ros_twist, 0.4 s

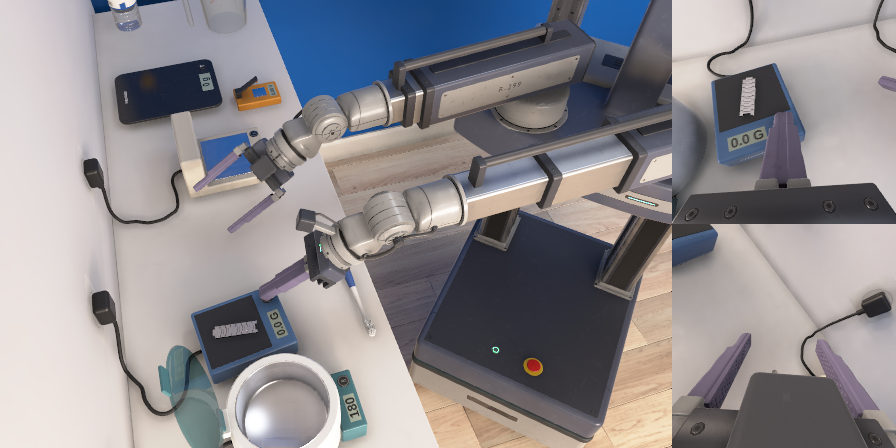R 524 -568 880, 64 -54 -54, -18 -80 57, 80. L 620 -408 860, 47 -62 -63, -80 -60 0, 0. Camera 1020 -68 1681, -54 -30 -78, -47 88 -1

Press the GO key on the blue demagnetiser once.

right_twist: {linear: {x: 0.000, y: 0.000, z: 0.000}, angular: {x: 0.00, y: 0.00, z: 0.00}}
right_gripper: {position: 0.080}
left_twist: {linear: {x: 0.001, y: -0.002, z: -0.018}, angular: {x: 0.08, y: 0.07, z: 0.00}}
left_gripper: {position: 0.000}
